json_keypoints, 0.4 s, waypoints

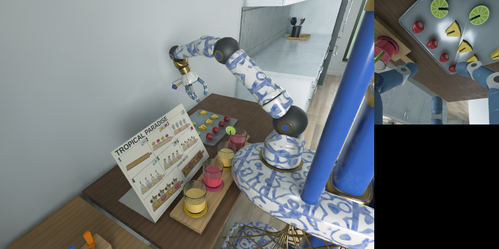R 536 -181 226, -37 -20 -91, 40 -92 4, 61, tips 0 -38 147, 34 19 147, -33 20 147. Base. Camera 2 724 691, 48 -71 -52, -84 -54 -4
{"arm": {"points": [580.0, -156.7, 335.2, 519.7, -143.6, 224.5, 552.2, -217.8, 227.8], "thumb": [0.0, -38.4, 146.9], "index": [33.7, 18.9, 147.1], "middle": [-33.2, 19.5, 146.7]}, "base": [0.0, 0.0, 0.000]}

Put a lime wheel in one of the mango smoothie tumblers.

{"arm": {"points": [607.3, -189.1, 303.3, 595.0, -159.3, 180.7, 570.8, -236.6, 191.6], "thumb": [0.0, -37.7, 146.8], "index": [34.2, 19.7, 147.0], "middle": [-33.2, 19.9, 146.6]}, "base": [0.0, 0.3, 0.000]}
